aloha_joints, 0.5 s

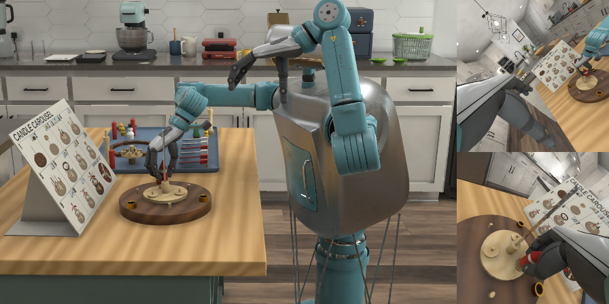R joints 106 29 -83 111 56 -83 73, 568 -48 82, 1 4 -100, 98 19 2, 17, tips 15 30 124, 23 63 125, 7 63 125. L joints 112 60 -18 111 98 -114 27, 420 316 381, 23 -11 -97, -87 42 -26, 96, tips 15 12 123, 21 -106 124, 4 -106 125. Torso joints 146. Base. Camera 875 1480 626, -30 -91 -30, -95 31 0
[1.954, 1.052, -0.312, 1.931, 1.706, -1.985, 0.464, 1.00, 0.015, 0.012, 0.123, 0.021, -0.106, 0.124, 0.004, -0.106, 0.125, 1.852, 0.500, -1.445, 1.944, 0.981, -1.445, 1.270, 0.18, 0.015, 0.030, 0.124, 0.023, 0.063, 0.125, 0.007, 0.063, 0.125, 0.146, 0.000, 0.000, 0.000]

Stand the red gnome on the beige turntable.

[1.954, 1.052, -0.312, 1.931, 1.706, -1.985, 0.464, 1.00, 0.015, 0.012, 0.123, 0.021, -0.106, 0.124, 0.004, -0.106, 0.125, 1.829, 0.501, -1.459, 1.947, 0.951, -1.432, 1.279, 0.03, 0.016, 0.042, 0.121, 0.022, 0.056, 0.123, 0.006, 0.058, 0.123, 0.146, 0.000, 0.000, 0.000]
